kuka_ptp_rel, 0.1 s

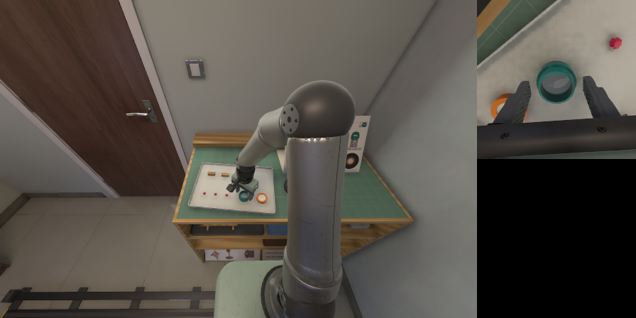R joints -6 24 13 128 -11 29 64, 413 117 37, 0 0 -100, 59 80 0, 64. Torso joints 497. Camera 13 149 689, 69 -1 -72, -1 -100 0

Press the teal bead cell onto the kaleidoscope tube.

PTP_REL {A1 0.05, A2 0.06, A3 -0.02, A4 0.00, A5 -0.03, A6 -0.06, A7 -0.04}
